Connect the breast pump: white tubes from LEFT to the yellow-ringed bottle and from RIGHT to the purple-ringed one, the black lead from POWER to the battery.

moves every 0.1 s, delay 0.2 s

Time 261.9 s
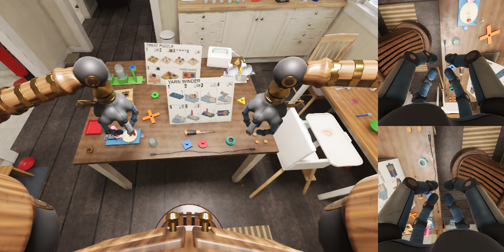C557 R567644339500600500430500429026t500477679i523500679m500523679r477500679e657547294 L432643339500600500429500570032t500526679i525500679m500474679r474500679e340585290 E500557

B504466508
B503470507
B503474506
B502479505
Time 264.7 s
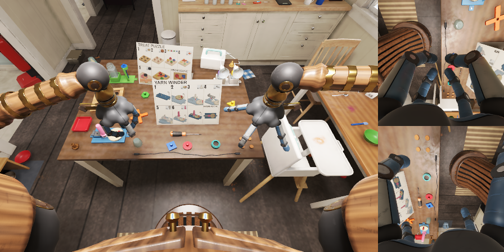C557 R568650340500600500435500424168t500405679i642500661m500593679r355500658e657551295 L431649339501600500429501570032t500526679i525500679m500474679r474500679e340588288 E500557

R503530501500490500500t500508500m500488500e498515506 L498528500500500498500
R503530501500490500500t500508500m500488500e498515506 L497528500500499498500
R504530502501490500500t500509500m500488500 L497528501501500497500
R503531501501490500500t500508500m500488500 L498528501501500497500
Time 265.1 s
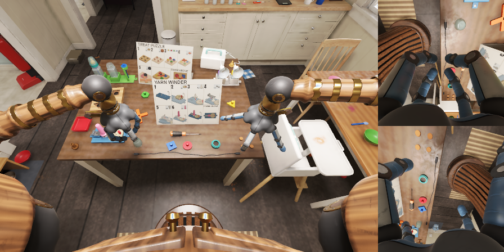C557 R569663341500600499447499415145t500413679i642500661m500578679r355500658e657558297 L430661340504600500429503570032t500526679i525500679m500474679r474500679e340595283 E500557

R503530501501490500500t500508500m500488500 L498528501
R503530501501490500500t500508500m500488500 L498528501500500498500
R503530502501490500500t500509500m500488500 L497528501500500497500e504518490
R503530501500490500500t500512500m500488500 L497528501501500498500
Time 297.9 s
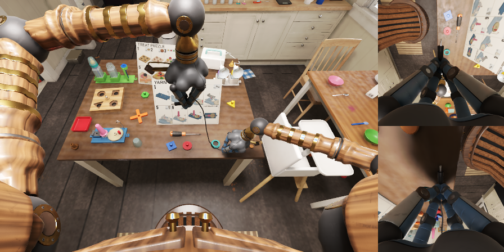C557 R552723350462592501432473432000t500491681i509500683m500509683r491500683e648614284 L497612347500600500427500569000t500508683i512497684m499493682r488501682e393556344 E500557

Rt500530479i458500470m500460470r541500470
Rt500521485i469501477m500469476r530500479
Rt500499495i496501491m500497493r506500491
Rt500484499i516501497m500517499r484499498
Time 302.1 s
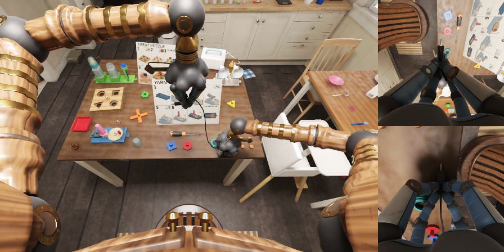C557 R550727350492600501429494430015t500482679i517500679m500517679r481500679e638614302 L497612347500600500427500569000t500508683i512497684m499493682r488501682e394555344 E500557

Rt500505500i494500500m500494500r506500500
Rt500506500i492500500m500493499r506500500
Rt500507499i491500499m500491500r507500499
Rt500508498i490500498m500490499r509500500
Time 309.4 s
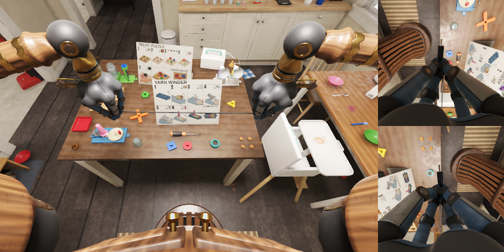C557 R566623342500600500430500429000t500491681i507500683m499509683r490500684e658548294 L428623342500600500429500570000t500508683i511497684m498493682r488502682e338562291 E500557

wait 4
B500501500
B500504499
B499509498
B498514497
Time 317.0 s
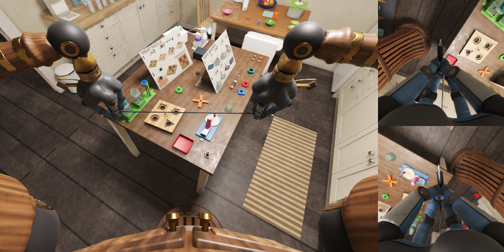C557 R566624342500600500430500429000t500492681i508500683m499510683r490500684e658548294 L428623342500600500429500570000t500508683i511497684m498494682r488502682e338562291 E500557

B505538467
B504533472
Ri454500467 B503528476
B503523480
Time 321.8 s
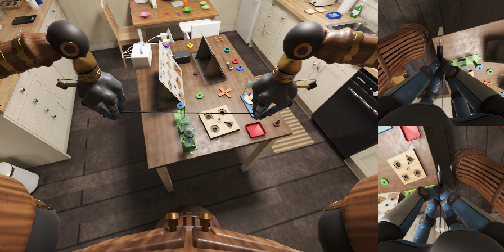C557 R566623342500600500430500429000t500492681i508500683m499510684r490500684e658548294 L428623342500600500429500570000t500508683i510497684m497494682r488502682e338562291 E500557

Rm501452466 B500512495
B500507497
B500503498
B500503497
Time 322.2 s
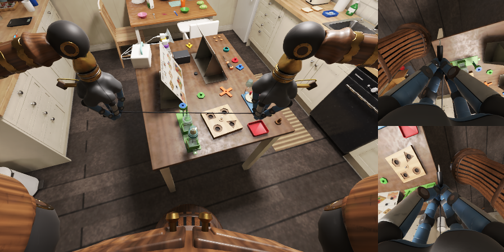C557 R566623342501600500430500429000t500492681i508500683m499510684r490500684e659548294 L428623342500600500429500570000t500508683i510497684m497494682r488502682e338562290 E500557

B499508493
B499514488
B498520483
B498526479
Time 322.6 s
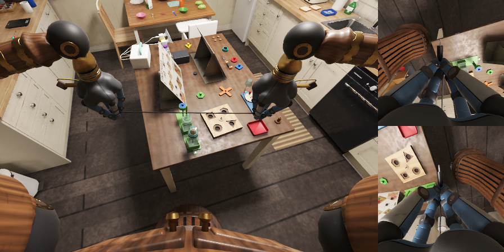C557 R565624342500600500430500429000t500492681i508500683m499510684r490500684e657548294 L428623341500600500429500570000t500508683i510497684m497494682r488502682e336562290 E500557

B498532475
B498537470
B497541466
B497545462
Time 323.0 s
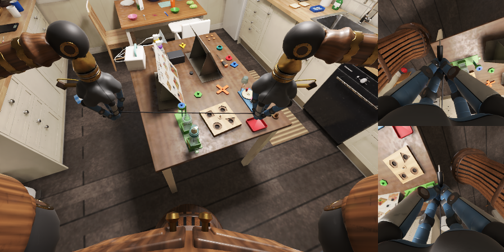C557 R565624342500600500430500429000t500492681i508500683m499510684r490500684e657548294 L427623342500600500429500570000t500508683i510497684m497494682r488502682e337562290 E500557

B497549458
B497553455
B497556453
B497559451
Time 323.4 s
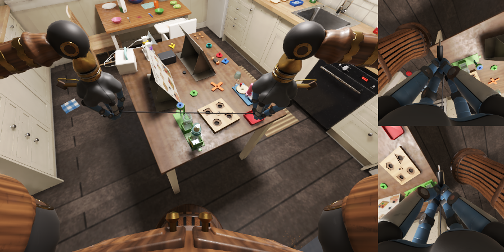C557 R565624342500600500430500429000t500492681i508500683m499510684r490500684e657548294 L428623342500600500429500570000t500508683i510497684m497494682r488502682e337562291 E500557

B497561449
B497563447
B497564446
B497565446
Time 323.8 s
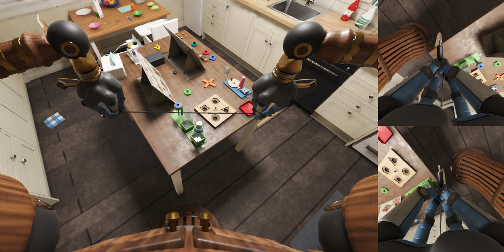C557 R565624342500600500430500429000t500492681i508500683m499510684r490500684e655548291 L428623342500600500429500570000t500508683i510496684m497494682r488503682e335562294 E500557

B497565446
B497564446
B497563447
B498562448
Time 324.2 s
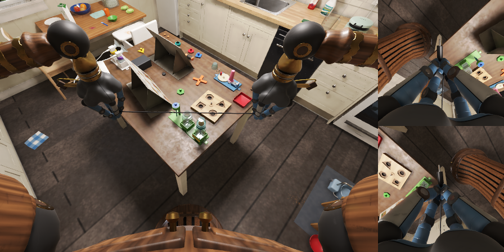C557 R566624342500600500430500429000t500492681i508501683m499510684r490500684e658548294 L428623342500600500429500570000t500508683i510496684m497494682r488503682e338562291 E500557

B498560449
B497557452
B497554455
Rt500529480 B497551457
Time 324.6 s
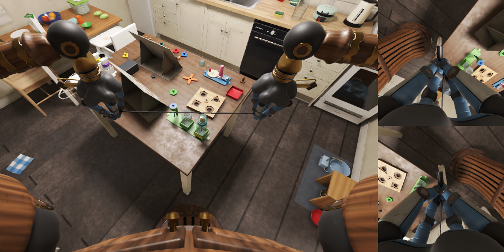C557 R566624342500600500430500429000t500492681i508501683m499510684r490500684e658548294 L428623342500600500429500570000t500508683i510496684m497494682r488503682e338562291 E500557

B497547460
B497542464
B498537469
B498533473
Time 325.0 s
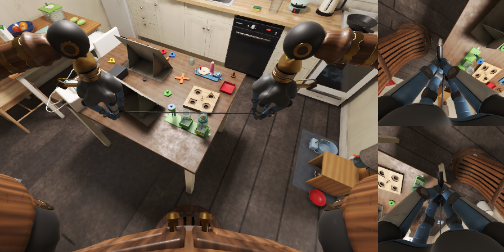C557 R566623342500600500430500429000t500492680i508501683m499510684r490500684e658548294 L428623342500600500429500570000t500508683i510496684m497494682r488503682e338562291 E500557

B498528477
B498522481
B499516486
B499510491
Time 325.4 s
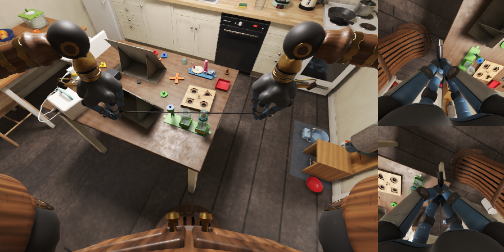C557 R566624342500600500430500429000t500492680i508501683m499510684r490500684e658548294 L428623342500600500429500570000t500508683i510496684m497494682r488503682e338562291 E500557

B499505496
B500503499
B501505499
B502509498
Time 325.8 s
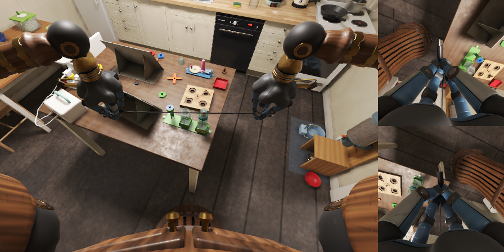C557 R566624342500600500430500429000t500492680i508501683m499510684r490500684e658548294 L428623342500600500429500570000t500508683i510496684m497494682r488503682e338562291 E500557

B503513497
B504517497
B504522496
B505526495
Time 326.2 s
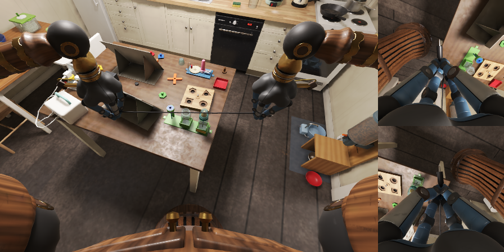C557 R565624342500600500430500429000t500492680i508500683m499510684r490500684e656548294 L428623342500600500429500570000t500508683i510496684m497494682r488503682e336562291 E500557

B506529493
B507533493
B508537492
B508540491
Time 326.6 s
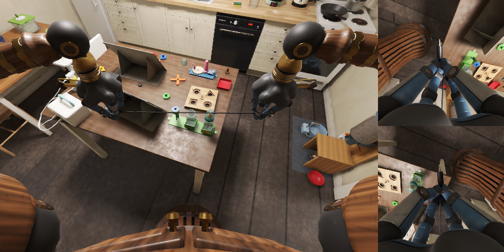C557 R565624342500600500430500429000t500492680i508500683m499510684r490500684e657548294 L428623342500600500429500570000t500508683i510496684m497494682r488503682e337562291 E500557

B509543491
B510546490
B510549489
B511552489
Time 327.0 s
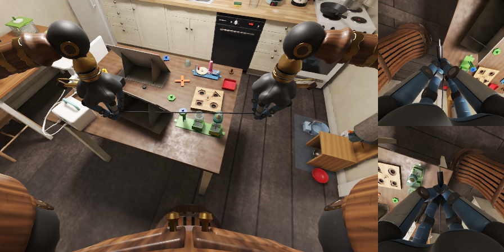C557 R565624342500600500430500429000t500492680i508500683m499510684r490500684e657548294 L428623342500600500429500570000t500508683i510496684m497494682r488503682e337562291 E500557

B512554489
B512557488
B512559487
B513561487
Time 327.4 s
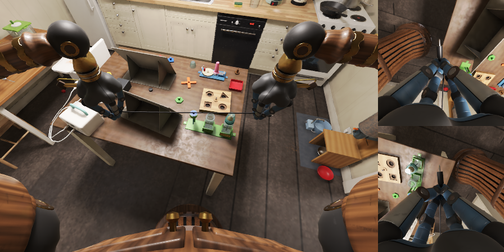C557 R565624342500600500430500429000t500493680i508500683m499510684r490500684e657548294 L428623342500600500429500570000t500508683i510496684m497494682r488503682e337562291 E500557

B513562487
B513564486
B514565486
B514565486
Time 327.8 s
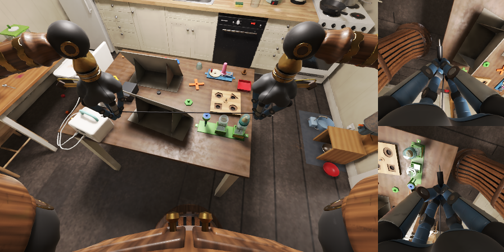C557 R565624342500600500430500429000t500493680i508500683m499510684r490500684e658548294 L428623342500600500429500570000t500508683i510496684m497494682r487503682e337562291 E500557

B514566486
B514567486
B515567485
B515566485
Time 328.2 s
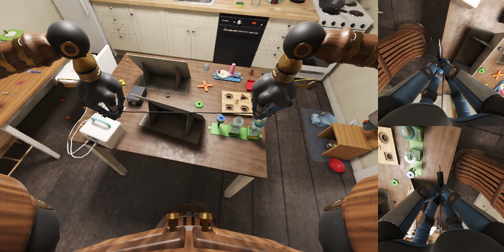C557 R566624342500600500430500429000t500493680i508500683m499510684r490500684e658548294 L428623342500600500429500570000t500508683i510496684m497494682r487503682e338562291 E500557

B514566486
B513565487
B514564486
B514563486
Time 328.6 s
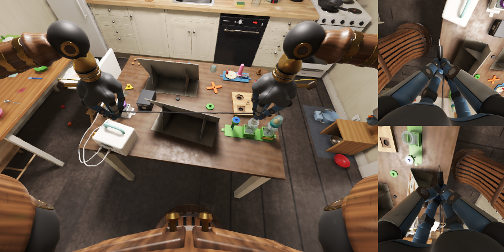C557 R566624342500600500430500429000t500493680i508500683m499510684r490500684e658548294 L428623342500600500429500570000t500508683i510496684m497494682r487503682e338562290 E500557

B513562487
B512560487
B512558487
B512556488
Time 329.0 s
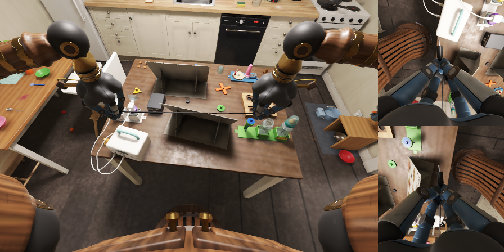C557 R566624342500600500430500429000t500493680i508500683m499510684r490500684e658548294 L428623342500600500429500570000t500508683i510496684m497494682r487503682e338562290 E500557

B512554489
B511551489
B510548489
B509545490
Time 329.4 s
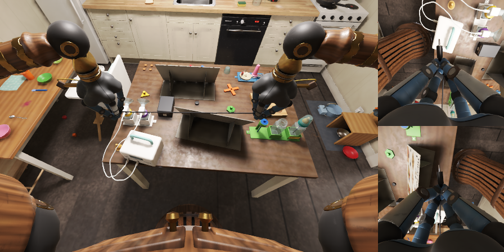C557 R566623342500600500430500429000t500493680i508500683m499510684r490500684e658548294 L428623342500600500429500570000t500508683i510496684m497494682r487503682e338562291 E500557

B509542491
B508539492
B507536493
B506532493
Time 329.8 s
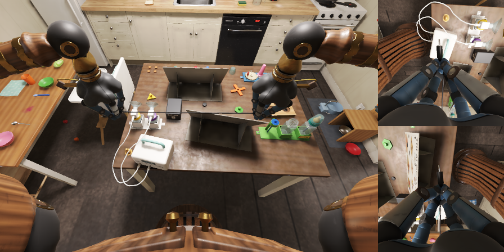C557 R566623342500600500430500429000t500493680i508500683m499510684r490500684e658548294 L428623341500600500429500570000t500508683i510496684m497494682r487503682e338562290 E500557

B506528494
B505524495
B504520496
B503516496
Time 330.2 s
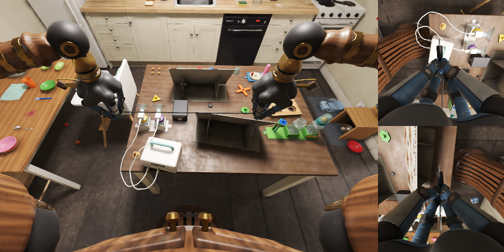C557 R566623342501600500430500429000t500493680i508500683m499510684r490500684e658548294 L428623341500600500429500570000t500508683i510496684m497494682r487503682e338562290 E500557

B503512497
B502508498
hold
hold
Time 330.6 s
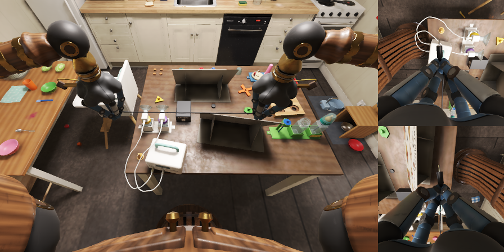C557 R566623342500600500430500429000t500493680i508500683m499510684r490500684e658548294 L428623341500600500429500570000t500508683i510496684m497494682r487503682e338562290 E500557

hold
hold
hold
hold
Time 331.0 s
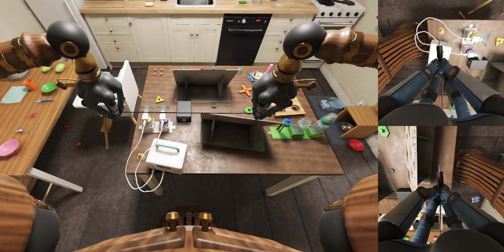C557 R566624342500600500430500429000t500493680i508500683m499510684r490500684e658548294 L428623341500600500429500570000t500508683i510496684m497494682r487503682e338562290 E500557

R497499504500499500500 L500499499501502500500
R492498509500497500500 L504499498501503500500
R485497517500495500500 L509500498500505500500
R478495525501493500500t500524484i461500475m501460474r538500474 L513500498500508500500t500470483i461504475m503536477r537497475
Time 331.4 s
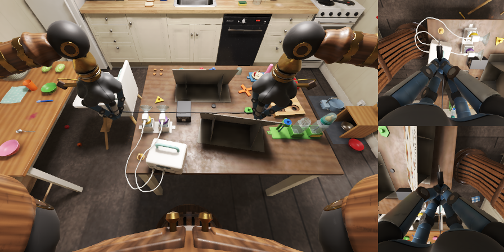C557 R565623343500600500430500428000t500492680i508500683m499509683r490500684e657548295 L428623342500600500429500571000t500508683i510496684m497494682r487503682e338562291 E500557

R472495533501492500500t500518489i471500483m501469482r529500482e474499539 L516500499500510500500t500477488i470504483m503527485r528497483
R468494537500491500500t500516491i475500486m501473485r526500485e469497542 L518499498500511500500t500479489i474504485m503523487r525497485
R467493538500490500500t500517490i472500485m501471484r528500484e468499540 L519499497500512500500
R466493538501489501500t500520488i468500481m501467480r532500480e465500538 L519499497500512499500
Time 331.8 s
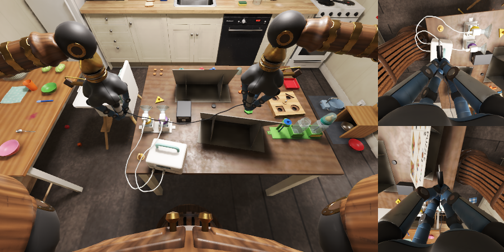C557 R556622354500600500438500422000t500492681i508500683m499510684r490500684e649548308 L433623341500600500438500578000t500509683i510496684m497494682r487503682e340562296 E500557

R466494537502490501500t500522486i464500478m501463477r536500477e465501535 L520499496500512499500i473504486
R467494537502490500500t500525484i460500475m501459474r539500474e464502533 L520499496500512500500
R468495538501490500500t500527482i457500471m501456470r543500470e463502531 L520500497501512500500
R469497539501490501500t500529479i453500467m501452466r546500466e462504529 L521501497501512500500
